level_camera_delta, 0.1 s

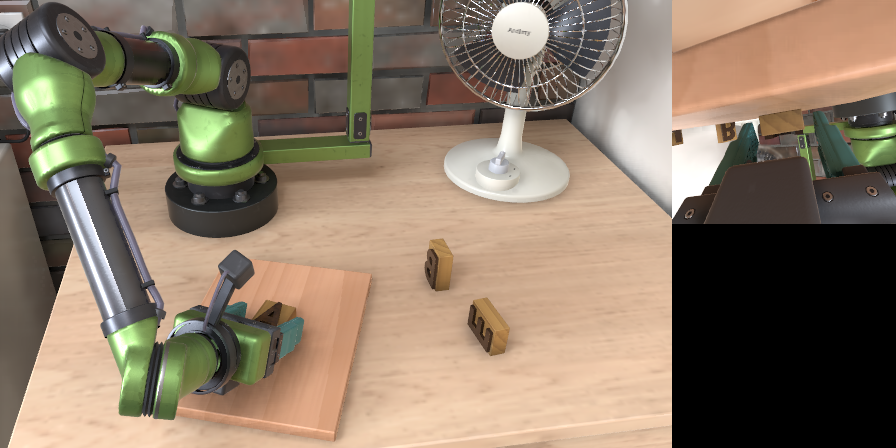R -76 501 544, 32 47 82, -93 0 36, 62. Camera 538, 0 56 83, 100 -1 0

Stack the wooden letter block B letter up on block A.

R500497499
